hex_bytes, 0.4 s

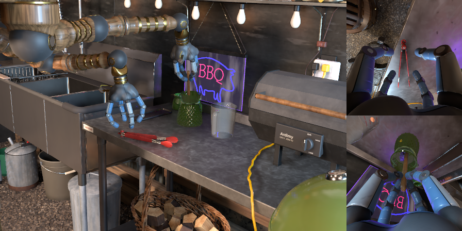R 83 393 1957, 19 93 30, -58 -14 80, 16, tips 0 -19 178, 17 0 178, 1 17 179, -16 -1 179. L -189 557 1737, 14 99 5, -38 1 92, 84, tips 0 52 179, 51 0 179, 0 -51 179, -51 0 179. Camera 637, 1 29 96, 100 -3 0

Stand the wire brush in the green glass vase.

800800800800800800E497F377582E89483783A82F8B78497527DE83F800800800800800800924800800800800800800800800800800800800
